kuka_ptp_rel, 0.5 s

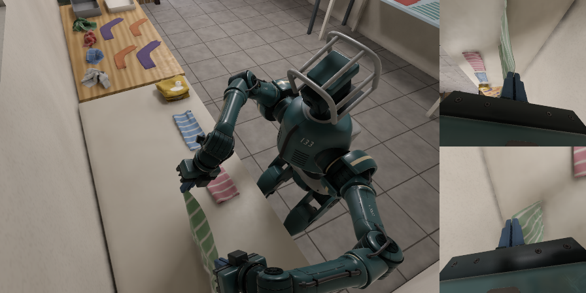R joints 133 -13 -122 48 -59 82 -37, 570 50 1192, 46 -14 -88, -89 1 -46, 2. L joints 121 48 -104 59 136 -87 -80, 570 290 1193, 22 -59 -78, 96 0 27, 2. Torso joints 367. Base. Camera 663 458 1879, -29 -57 -77, -90 44 1

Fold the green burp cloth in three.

R: PTP_REL {A1 0.14, A2 1.84, A3 0.22, A4 6.23, A5 -0.02, A6 -1.90, A7 3.00}
R: GRIP(0.0)
L: PTP_REL {A1 -1.19, A2 3.81, A3 0.16, A4 6.52, A5 -1.14, A6 2.83, A7 1.56}
L: GRIP(0.0)
